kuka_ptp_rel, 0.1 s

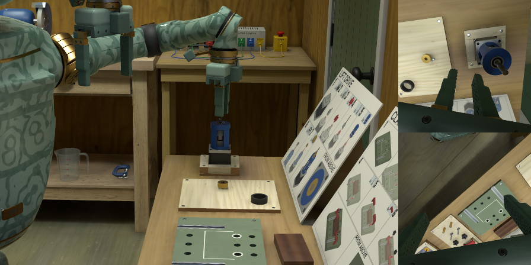R joints 141 9 -92 87 -91 118 -140, 411 16 338, 0 0 -100, 0 100 0, 110. L joints -29 92 54 110 143 -129 78, 397 474 175, -1 0 -100, -17 99 0, 23. Torso joints 246. Base. Camera 1180 -915 565, -50 82 -27, 85 52 1

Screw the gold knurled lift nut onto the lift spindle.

L: PTP_REL {A1 -1.75, A2 3.34, A3 -1.98, A4 0.33, A5 -2.73, A6 6.28, A7 6.82}
L: GRIP(40.6)
